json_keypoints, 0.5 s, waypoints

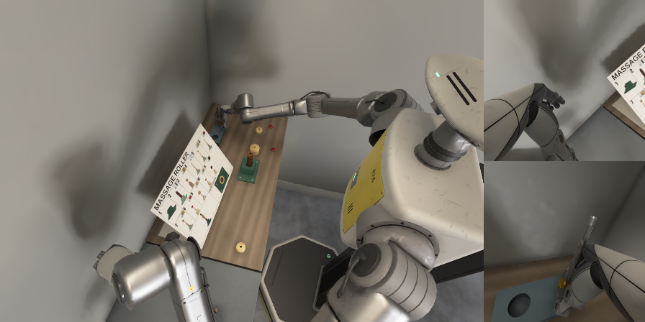R 767 -411 45, 18 31 -93, 87 -50 0, 10, tips 17 32 122, 18 69 124, 7 47 75, -11 44 66. L 583 397 339, 0 0 -100, -100 0 0, 104, tips 9 10 133, 25 -112 135, 7 -113 135, -11 -113 131. Base. Camera 304 431 982, 21 -56 -80, -92 -40 4
{"right": {"points": [746.0, -447.9, 157.0, 754.4, -403.1, 44.9, 780.4, -418.0, 44.9], "thumb": [16.5, 31.5, 122.2], "index": [18.1, 68.5, 123.6], "middle": [6.6, 47.0, 74.6], "ring": [-10.7, 43.6, 66.3]}, "left": {"points": [583.3, 397.5, 459.3, 521.1, 397.4, 339.5, 644.8, 397.4, 339.1], "thumb": [8.8, 9.9, 133.1], "index": [24.9, -112.5, 134.8], "middle": [6.5, -112.6, 135.3], "ring": [-11.3, -113.2, 131.3]}, "base": [0.0, 0.0, 0.000]}

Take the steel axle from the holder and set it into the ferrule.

{"right": {"points": [686.7, -402.3, 212.9, 690.5, -358.4, 100.8, 709.5, -364.6, 100.8], "thumb": [16.5, 38.9, 120.3], "index": [19.1, 60.0, 120.6], "middle": [6.6, 47.6, 68.6], "ring": [-10.7, 44.8, 61.3]}, "left": {"points": [582.2, 397.8, 459.7, 520.1, 397.5, 339.8, 643.8, 397.5, 339.6]}, "base": [0.1, 0.1, 0.000]}
